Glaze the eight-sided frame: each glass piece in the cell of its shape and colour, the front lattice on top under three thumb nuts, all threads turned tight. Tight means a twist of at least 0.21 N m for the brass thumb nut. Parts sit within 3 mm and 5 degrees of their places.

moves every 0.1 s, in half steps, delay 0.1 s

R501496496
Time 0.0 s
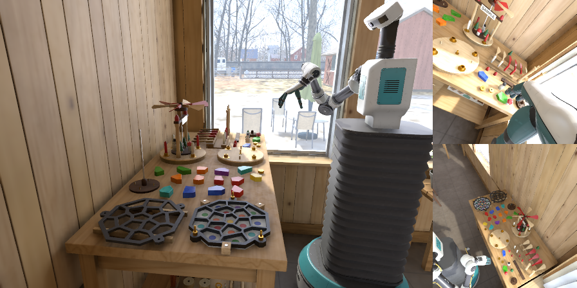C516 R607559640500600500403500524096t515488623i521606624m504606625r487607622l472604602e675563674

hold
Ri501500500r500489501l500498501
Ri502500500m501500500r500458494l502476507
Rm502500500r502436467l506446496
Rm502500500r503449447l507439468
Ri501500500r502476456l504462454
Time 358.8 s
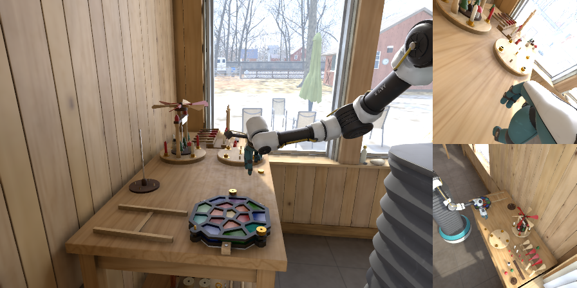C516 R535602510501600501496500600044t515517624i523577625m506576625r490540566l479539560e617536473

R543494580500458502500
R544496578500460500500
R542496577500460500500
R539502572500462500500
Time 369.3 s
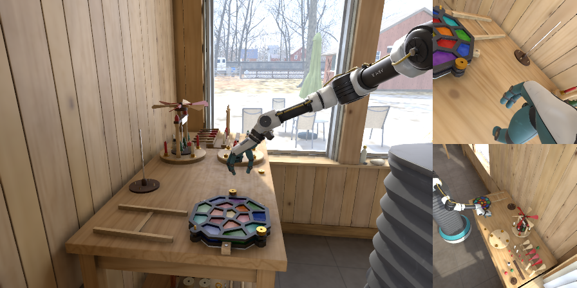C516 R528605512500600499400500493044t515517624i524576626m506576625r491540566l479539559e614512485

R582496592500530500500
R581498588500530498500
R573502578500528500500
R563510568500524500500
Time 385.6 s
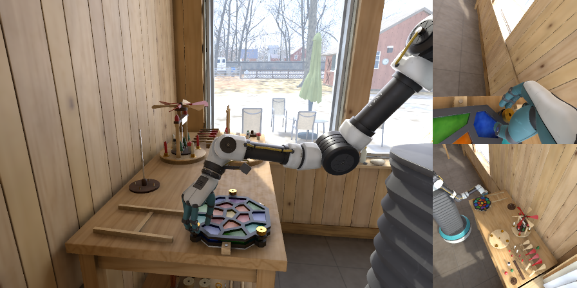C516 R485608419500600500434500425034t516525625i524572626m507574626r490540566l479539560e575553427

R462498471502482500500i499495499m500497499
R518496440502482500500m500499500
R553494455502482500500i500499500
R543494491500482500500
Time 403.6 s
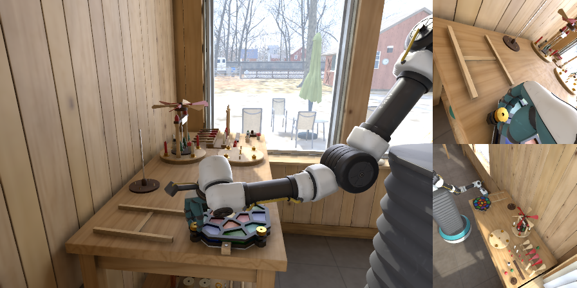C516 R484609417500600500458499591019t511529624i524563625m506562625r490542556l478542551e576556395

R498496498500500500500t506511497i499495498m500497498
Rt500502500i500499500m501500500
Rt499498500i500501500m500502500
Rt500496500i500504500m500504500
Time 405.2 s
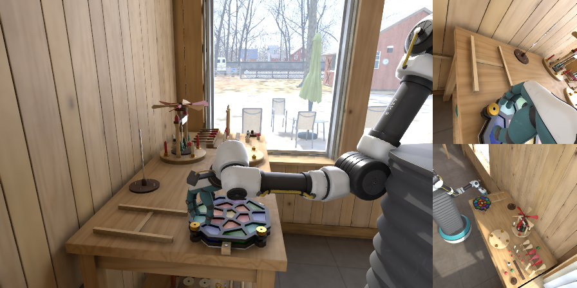C516 R490601417500600500429500571041t515519624i524574625m506575625r490540566l478539560e587563398

R526498496500458500500
R526496496500458500500
R526496496500458500500
R528496496500458500500
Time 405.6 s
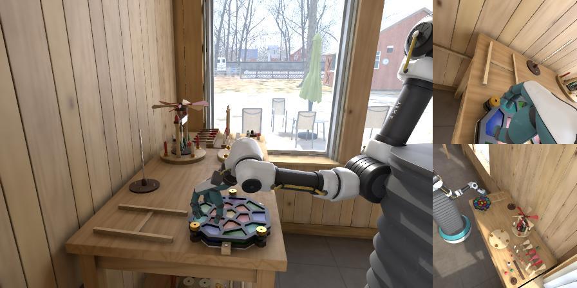C516 R494601416500600500414500552041t515519624i524574625m506575625r490540566l478539560e593566401

R528498494500458500500
R528498494500458500500
R526498496500458500500
R526496496500458500500
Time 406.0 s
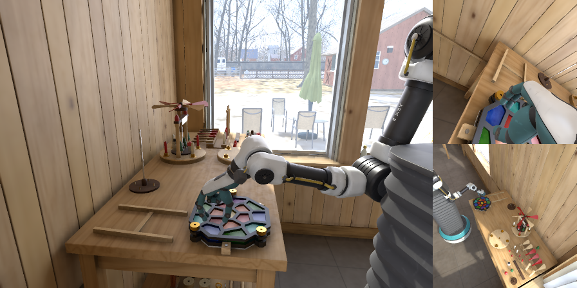C516 R499601415500600500403500523041t515519624i524574625m506575625r490540566l478539560e601568408

R526496496500458500500
R526498496500458500500
R526498496500458500500
R526498496498458500500
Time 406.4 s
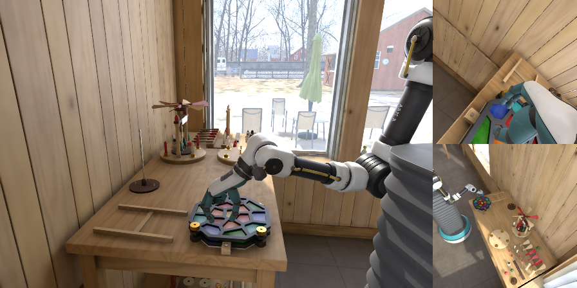C516 R503601415500600501400500499041t515519624i524574625m506575625r490540566l478539560e605569413

R526496496498458500500
R526498496500458500500
R526496496500458500500
R526498496500458500500
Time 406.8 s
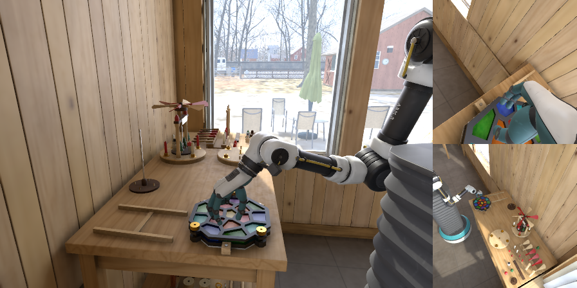C516 R508601414500600501404500471041t515519624i524574625m506575625r490540566l478539560e609568422

R526498496500458500500
R526498496500458500500
R526498496498458500500
R526496496498458500500
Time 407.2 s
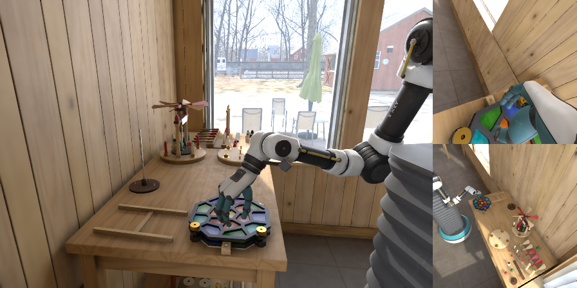C516 R514601414499600500418500443041t515519624i524574625m506575625r490540566l478539560e611566433

R526496496500458500500
R526496496500458498500
R524498495500458498500
R524498493500458500500
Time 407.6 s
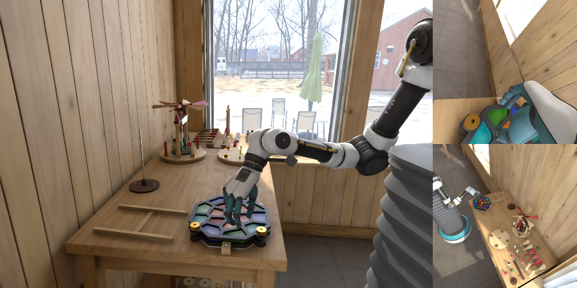C516 R518601413500600500436500423041t515519624i524574625m506575625r490540566l478539560e610563439

R524498495500458500500
R526498496500458500500
R526496496500458500500
R526496494500458500500
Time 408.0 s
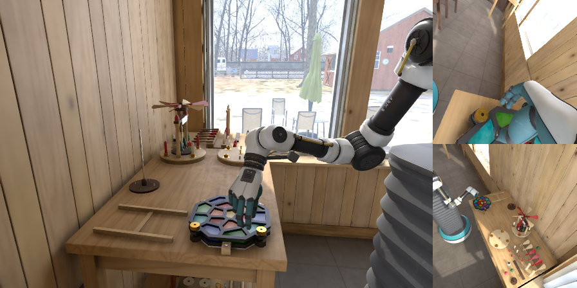C516 R523601413499600500460500408041t515519624i524574625m506575625r490540566l478539560e609561443

R524498495500458498500
R524498495500458498500
R524498495500460498500
R522498495500462500500
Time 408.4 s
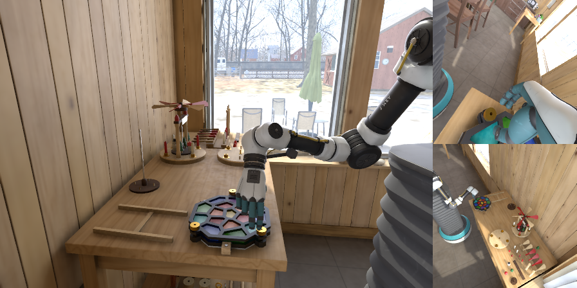C516 R527601412500600501483500401041t515519624i524574625m506575625r490540566l478539560e607560443

R519502496500468500500
R513510497498478500500
R509512498500488498500
R505506497500494498500
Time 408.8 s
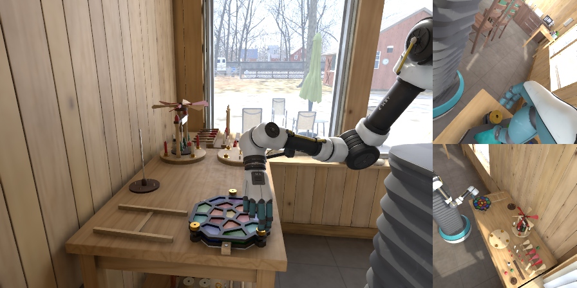C516 R530603412500600500502500400041t515519624i524574625m506575625r490540566l478539560e605561442

hold
hold
R500498498
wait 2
R498498498
R497498497
hold
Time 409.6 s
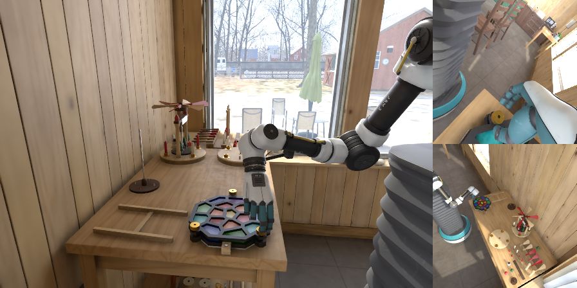C516 R531603412500600500504500400041t515519624i524574625m506575625r490540566l478539560e604561441

hold
hold
R500508498t500504500i500495500m500496500
R500518498
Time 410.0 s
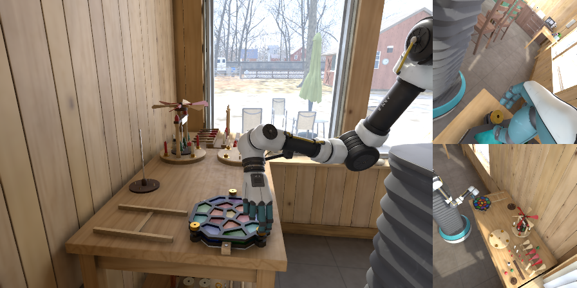C516 R530603411500600500504500400041t515519624i524574625m506575625r490540566l478539560e604561441

R500524498
R500520498m500500501
R500512498t501512498i499494499m500495499r500500498l501500498
Rt500502500i499498500m500499500r499500500l501500500
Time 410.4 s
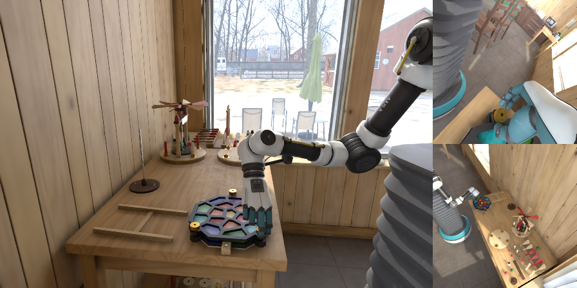C516 R530608411500600500504500400030t515525624i524568625m506571625r490540565l479539559e604562439

Rt501512498i499494499m500493498r500500498l500501498
Rt500497501i500503501m500501501r500500501l500500501
Rt500496501i501504500
Ri500502500m500497501
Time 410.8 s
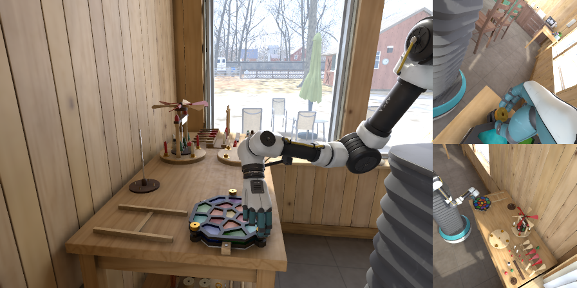C516 R530608412500600500504500400028t515526624i523568625m506568625r490540565l479539559e604562439

R500500498r500500501
R500502498i500501500m500495500
Rt500509499i500497500m500498499
R500498498500524500500t502525493i499489498m500491496r500500498l500501498
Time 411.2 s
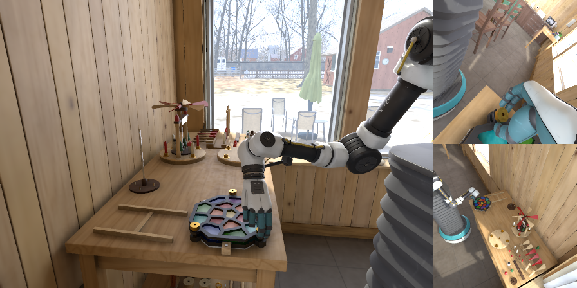C516 R530609411500600500504500400027t515525624i524569625m506564625r490540566l479539560e604562438

R502498500500566500500t504538485i498482495m499484492r500500497l501500497
R502498498500604502500t504534485i498485495l501500497
R503496497500622502500t507535484i498484494m499484492r500500497l501500497
R501496494500602502500t510532485r500500497
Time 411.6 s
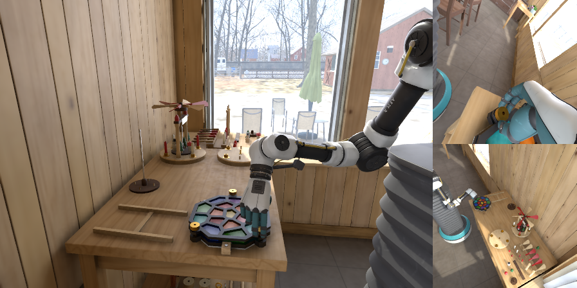C516 R530609412501600500460501408017t509532623i524565625m505563624r490540563l479539557e613562442

R501494494500558502500t513529487i497485494m500486493l500500498
R501494494t514525490i497487496m501488495r500500497l500500498
Rt516522491i497489496m501490495l500501498
R501494494500502500500t516520493i497490497m500491497r500501497l500501498
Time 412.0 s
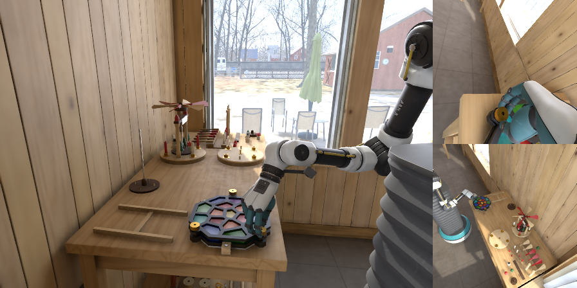C516 R530609412500600500431500427016t508532622i525564624m506562624r490540559l479540554e624564439

Rt516518494i497491497m499493497l500501498
Rt516517494i497492497r500501498
R503496495500508500500t515516495m500495498r500501499l500501499
R501496494500544500500t514516495i498492498l500501499
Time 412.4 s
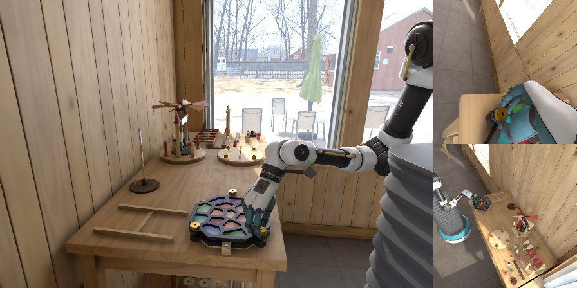C516 R530609412500600500430500428018t511531623i523565624m505562624r490541557l478541552e624564438

R501496494500580500500t514522492i498489497m500492497r499501499
R504496493498572500500t513525490i498487496m500491496r499501499
R507496489498538502500t514525490m500495498
R504496491500512500500r500502499
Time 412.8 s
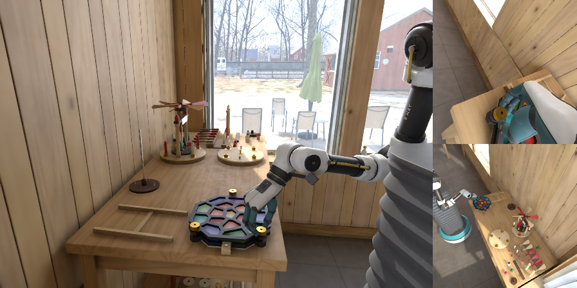C516 R530609412500600500409500460017t512531623i523566625m505560623r490542556l478542551e630567428

R502496490500504500500t513524490
Rm500493497
hold
R500498492498498500500t508514496i499492498m500496498
R500498492498492500500t501501500i500499500m500499500
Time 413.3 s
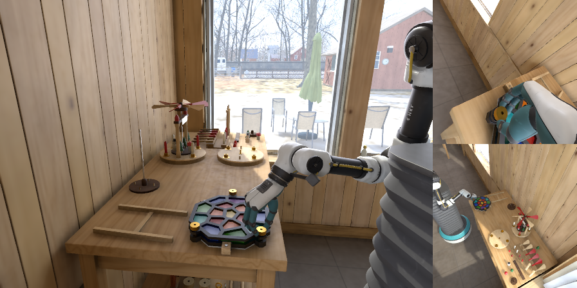C516 R530609412500600501408500461017t513531623i523566625m505561624r490543556l478542551e631568427

R500496492500486500500t500498500i500502500m500502500
R502498492500482500500t500497500i500504500m500504500
R501498494500468500500t501497500i500505500m500505500
R501498496500438500500i500502500
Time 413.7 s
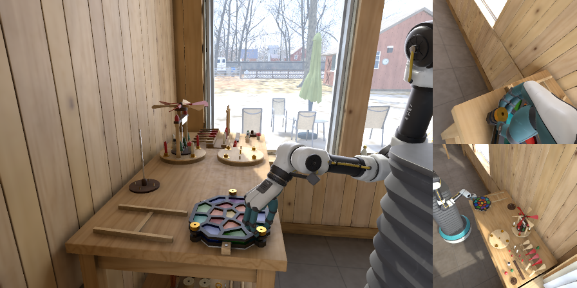C516 R530609412500600501411500454023t512527623i523568625m505563624r490543556l478542551e629567429

R498498498500412500500t501498500i500499500
R498498500500398500500t500499500
R498496500498412500500t501498500i500499500m500502500r500499502l500499501
R498494498498446500500i500501501m501503501r500500503l500499504
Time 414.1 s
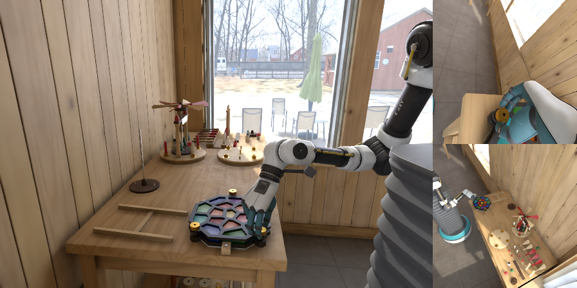C516 R530609411499600501450500413028t513525623i523569625m505566624r490543556l478542551e617563442

Rt501498501r500498505l500499503
Rt501499501i501501500m501502501r500499504
Rm500502501r500500503l501498503
Rt501504501i501494500m500496501r500499506l501499506
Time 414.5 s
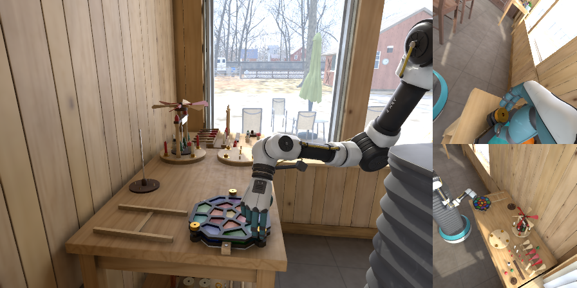C516 R530609411500600500464500407032t514523624i523570626m506569625r490542560l478540554e615562442

Rt501505500i500496500l501499505
Rt501506500i500495500m500494500
Rt501504499m500498499
Rt502516496i499492498m500493497r500500498l500500499
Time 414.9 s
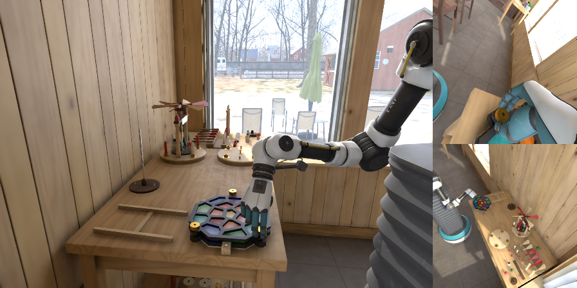C516 R530609411500600500464500407024t515527625i524566625m506565626r490541566l479539559e615562442

Rt503528489i498486495m500487494r500500497l500500497
Rt504533486i497483494m499485493l501500497
Rt504531488i498485495m499486494r500500497
Rt504530488i498485495r500500497l501501497
Rt504528489m500487495
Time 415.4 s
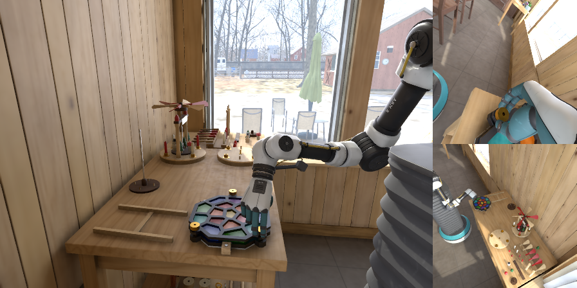C516 R530609412500600500464500407019t514530624i524564625m505563625r490541562l479539556e615562442

R498498498500504500500t503525491i498487496m500489496r500500497
R498498498500540500500t503523492i498489497m500490496r500500497l500500498
R500498498500582500500t503521493i498490497m500491497l500500498
R501498496500612500500t503519494i497491497m500492497r500501497l500501498
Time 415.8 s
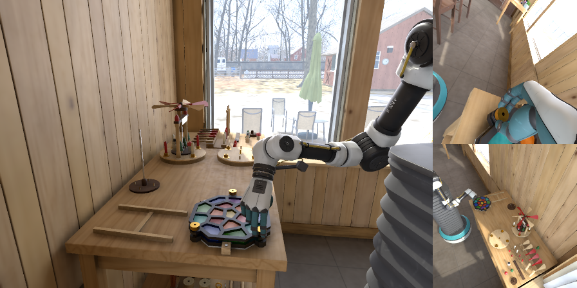C516 R530609412500600500457500410019t514529624i525563625m506563625r490541559l479540554e617562442

R501498496500616500500t506516495i497492497m500493497
R501496496502586500500t509514497i498493498m500494498l500501499
R498496498502544500500t512514497r499501499l500501499
Rt511517495i498493498m499490496
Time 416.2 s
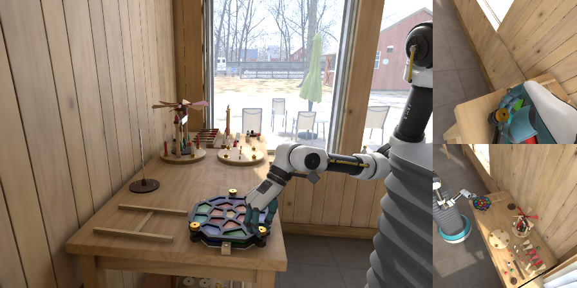C516 R530609411500600500409500459020t509529624i524563625m506565626r490541557l479541552e630568427

R498498502t511517495r499501499
Rt511517495m500493497r500501499
Rt505510498i499495499m500497499
R501498494500502500500t499501500i500498500m500501501r500499500
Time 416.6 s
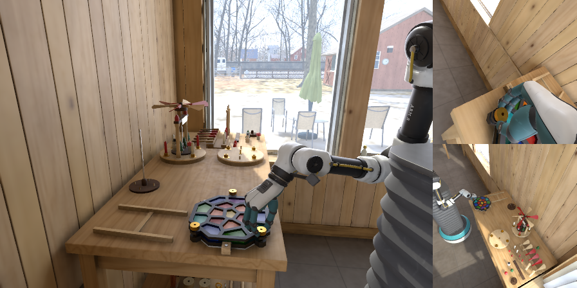C516 R530609412500600500408500460019t513529624i524564625m506562624r490543556l478542551e630567427

Rt498498500i500501500m500503501
R501498496t499496500i500503500m500505500
Rt501492500i500508500m500509500r500500502l500499501
Rt503480500i500519500m500520500r500499504
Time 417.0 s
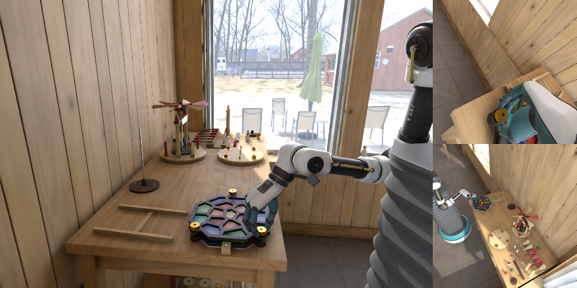C516 R530609411500600500408500461024t510527624i524566625m506566625r490541556l478542551e631568426

R500492500t503484500m500517500r500499503l501498505
R498478498t503490500r500499506l501499504
R498458498l501498504
R498432498r500500504l500499504
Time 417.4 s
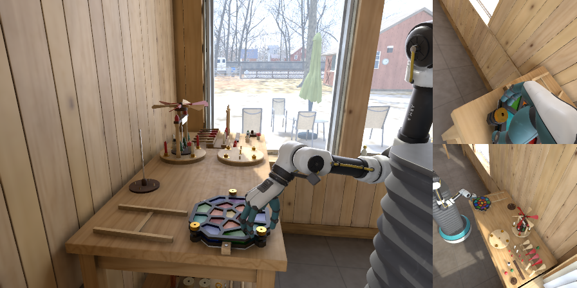C516 R530607412500600500408500461059t514510624i524584626m506584625r490540561l479540555e630567427

R500410498r500500502l500500504
R500392498r500500502l500500502
R498392498l500500501
R498406498r500500501
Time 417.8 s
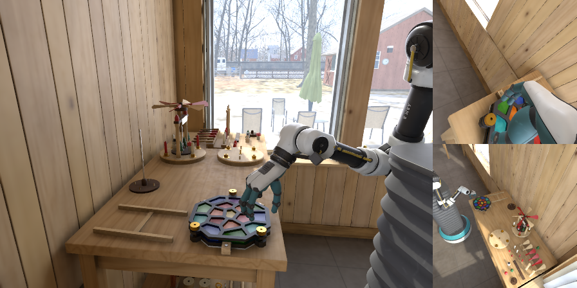C516 R530590412500600500408500461061t514509624i524584625m506585625r490540565l478539559e626566434

R499434496
R501464496
hold
hold
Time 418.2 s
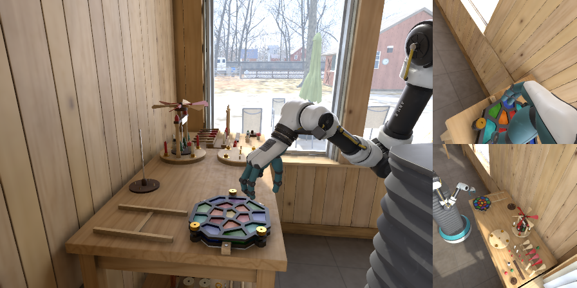C516 R530579412500600500408500461061t514509624i524584625m506585625r490540566l478539559e622565437

hold
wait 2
R497498497
hold
hold
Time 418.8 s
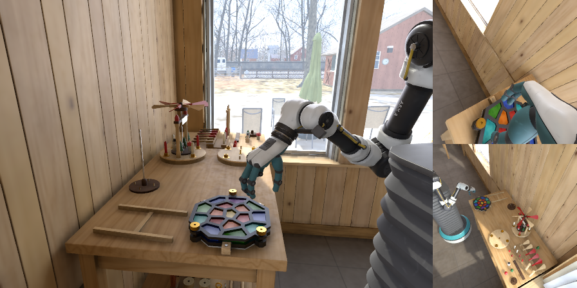C516 R530579412500600500408500461061t514509624i524584625m506585625r490540566l478539559e622565437

hold
hold
hold
hold
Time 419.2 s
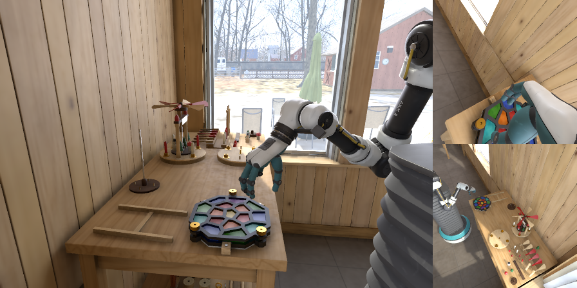C516 R530579412500600500408500461061t514509624i524584625m506585625r490540566l478539559e621565437

hold
hold
hold
hold
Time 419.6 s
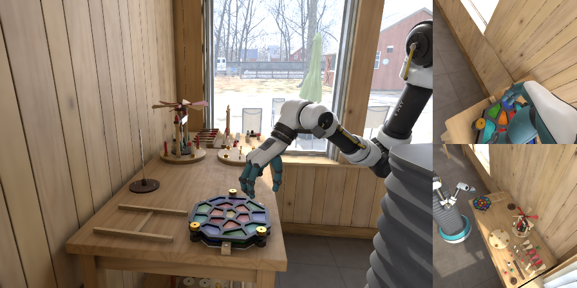C516 R530579412500600500408500461061t514509624i524584625m506585625r490540566l478539559e621565437

done
